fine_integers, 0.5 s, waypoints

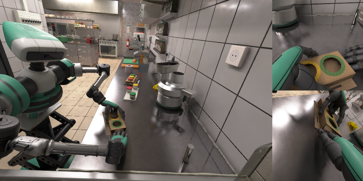R 583 -181 792, 4 19 -98, -18 97 18, 31, tips 56 104 75, 26 144 96, 5 154 101, -18 145 97, -40 123 85. L 528 -15 851, 29 -48 -82, -89 -45 -5, 82, tips 16 -2 125, 23 -100 125, 6 -99 126, -10 -43 56, -22 -42 51. Base. Camera 693 -606 1345, -7 90 -43, 99 11 7
58337,-18066,79227,-2648,30582,2853,3072,5556,10364,7451,2641,14445,9612,455,15426,10068,-1778,14511,9728,-3998,12288,8482,52776,-1530,85128,23468,-14721,7677,8248,1563,-201,12508,2336,-10031,12541,620,-9867,12556,-1009,-4281,5585,-2153,-4175,5056,0,0,0

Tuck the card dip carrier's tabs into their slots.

58392,-18025,77828,-2643,30785,1519,1643,5567,10357,7453,2647,14161,9961,291,13955,11540,-1777,14515,9722,-4007,12279,8465,52260,-1942,84978,23326,-14423,7448,6827,1674,-996,12571,2255,-9227,12673,625,-9626,12573,-1064,-4249,5556,-2138,-4179,5089,2,7,2
